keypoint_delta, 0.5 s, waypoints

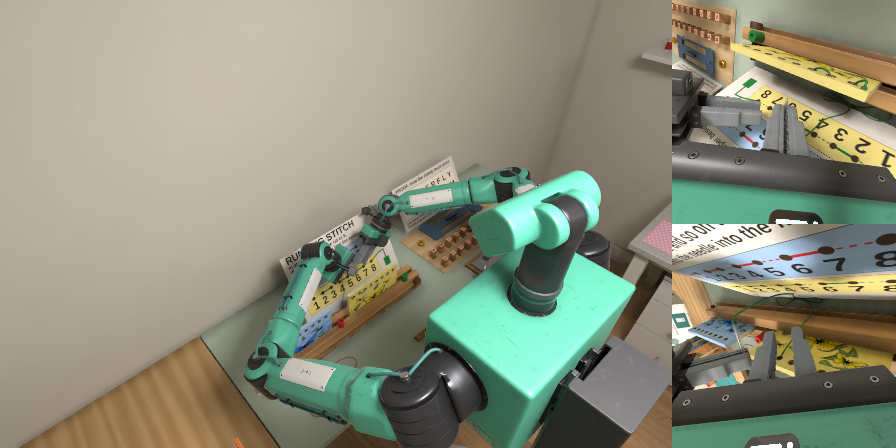R 33 1106 1059, -47 79 -39, 61 62 50, 18. L 3 1086 991, 49 78 39, -58 62 -52, 3. Base. Camera 1279, -3 66 75, 100 5 0

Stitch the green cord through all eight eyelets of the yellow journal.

R494511496 L533552516497498504493504499 B500500500
